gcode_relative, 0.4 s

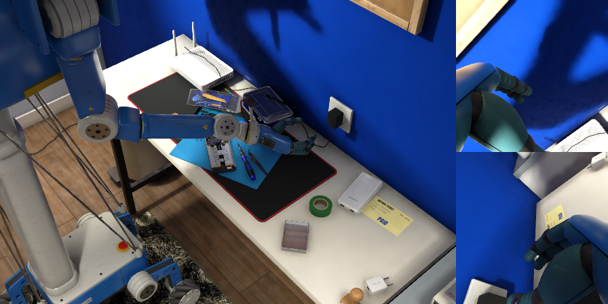R 536 -474 918, 99 -6 -14, -10 -93 -34, 45, tips 15 17 125, 22 77 125, 4 77 126. L 552 21 1168, 0 0 -100, -100 0 0, 96, tips 15 12 123, 21 -106 124, 4 -106 125. Base. Camera -335 -1221 1981, 44 55 -71, 76 -65 -3

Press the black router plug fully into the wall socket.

M2
